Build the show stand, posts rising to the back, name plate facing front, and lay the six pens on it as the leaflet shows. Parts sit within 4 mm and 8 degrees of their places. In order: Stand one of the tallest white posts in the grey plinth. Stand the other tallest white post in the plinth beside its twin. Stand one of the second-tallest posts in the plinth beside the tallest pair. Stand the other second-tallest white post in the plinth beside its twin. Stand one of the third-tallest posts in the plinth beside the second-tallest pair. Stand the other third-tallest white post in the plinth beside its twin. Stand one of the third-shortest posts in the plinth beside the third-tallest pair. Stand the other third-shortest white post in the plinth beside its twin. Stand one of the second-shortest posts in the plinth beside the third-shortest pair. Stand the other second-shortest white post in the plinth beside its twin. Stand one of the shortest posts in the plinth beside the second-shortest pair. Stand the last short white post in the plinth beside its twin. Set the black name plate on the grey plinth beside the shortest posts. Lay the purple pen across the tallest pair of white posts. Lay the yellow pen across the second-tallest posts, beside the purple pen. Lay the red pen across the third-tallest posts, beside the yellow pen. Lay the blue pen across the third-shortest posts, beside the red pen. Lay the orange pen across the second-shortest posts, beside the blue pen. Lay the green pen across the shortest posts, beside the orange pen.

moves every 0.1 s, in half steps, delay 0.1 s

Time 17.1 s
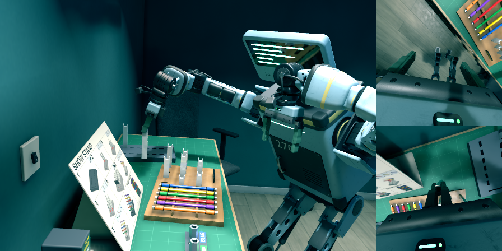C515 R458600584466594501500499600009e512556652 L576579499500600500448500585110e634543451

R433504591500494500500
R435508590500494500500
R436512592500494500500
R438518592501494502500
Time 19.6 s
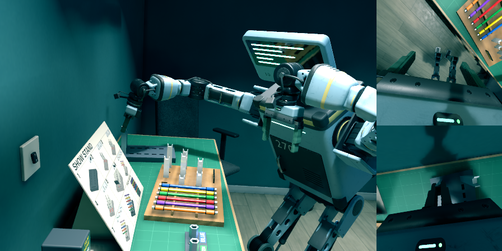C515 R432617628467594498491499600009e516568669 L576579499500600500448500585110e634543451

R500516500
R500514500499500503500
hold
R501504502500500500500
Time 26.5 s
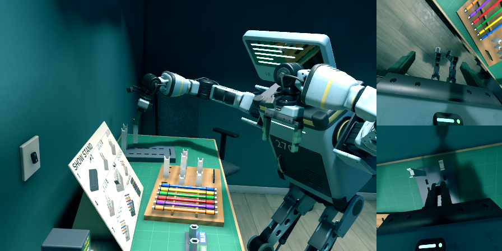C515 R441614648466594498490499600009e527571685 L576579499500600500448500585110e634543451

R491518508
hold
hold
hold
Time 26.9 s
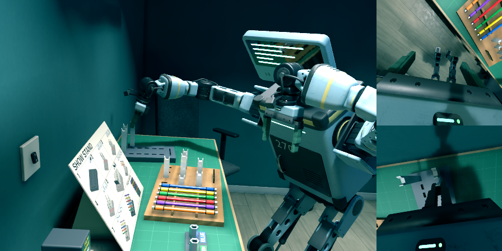C515 R439617649466594498490499600009e526571685 L576579499500600500448500585110e634543451

hold
R501508497
R502514496498502501500
R502514499
R500510500
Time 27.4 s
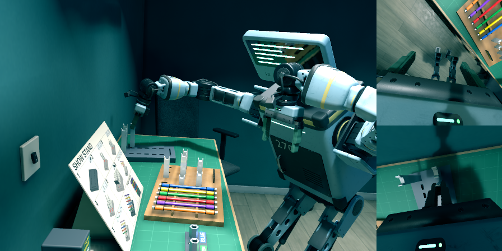C515 R439619649465594498491499600009e527572685 L576579499500600500448500585110e634543451

R500512500
R500512500
R500508500
hold
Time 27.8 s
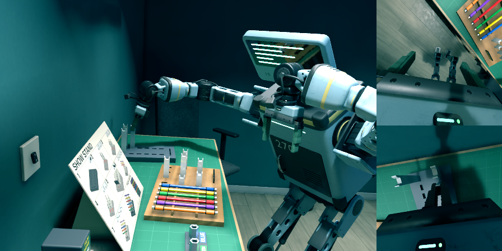C515 R439621649465594498491499600009e527572685 L576579499500600500448500585110e634543451

hold
R500506500
R500514500
R500516500
R500514500
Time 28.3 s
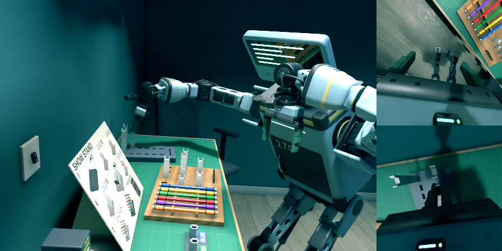C515 R439623649465594498491499600009e527573685 L576579499500600500448500585110e634543451

hold
hold
hold
R500504500500500500517
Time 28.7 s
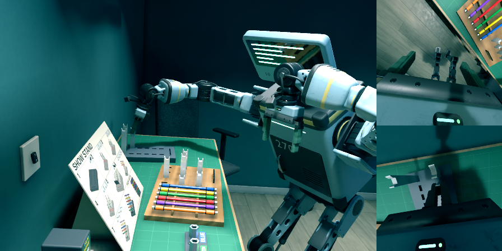C515 R439624649465594498491499600009e527573685 L576579499500600500448500585110e634543451

hold
hold
hold
hold
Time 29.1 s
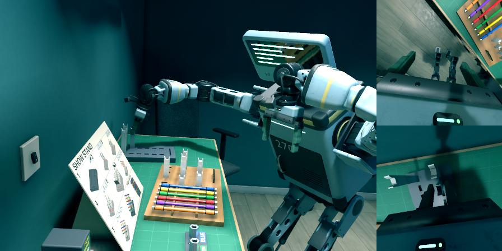C515 R439625649465594498491499600026e527573685 L576579499500600500448500585110e634543451

hold
R500486500
R500470500
R500456500
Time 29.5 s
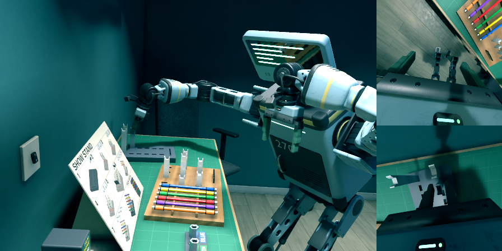C515 R439622649465594497491499600026e527573685 L576579499500600500448500585110e634543451

R502448496e500482496
R511440484
R526438469
R546448447
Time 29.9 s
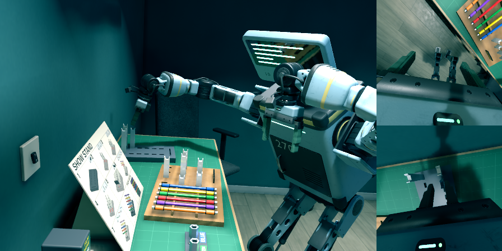C515 R443608644465594497491499600026e527569685 L576579499500600500448500585110e634543451

R562458428500504500500
R569470417499506498500
R572478413501506497500
R573486412501506497500e490480483
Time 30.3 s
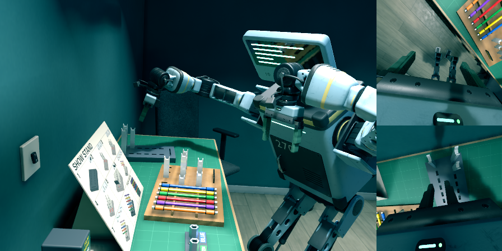C515 R456602629465594499495499600026e526567684 L576579499500600500448500585110e634543451

R573492412e487478478
R573496412499504498500e484478472
R572500410499506498500
R572504410499506498500
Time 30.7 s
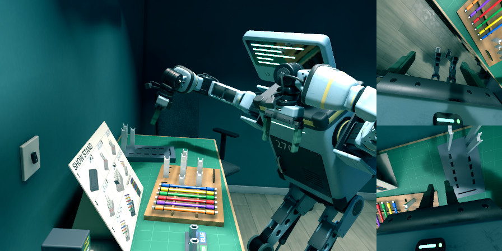C515 R471601610465594500499499600026e523563678 L576579499500600500448500585110e634543451

R573508412499506498500
R573510412
R572514413500504500500e474472436
R572520413500506500500e474472429
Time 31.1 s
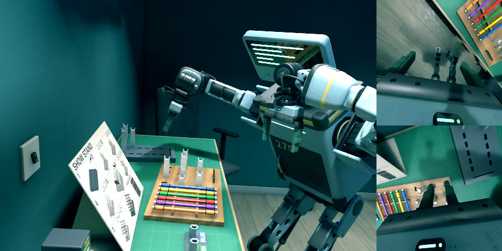C515 R487603591466594501502499600026e517558666 L576579499500600500448500585110e634543451

R570524414499506498500e475480422
R567534421e477488423
R555538432499502498500
R538540454
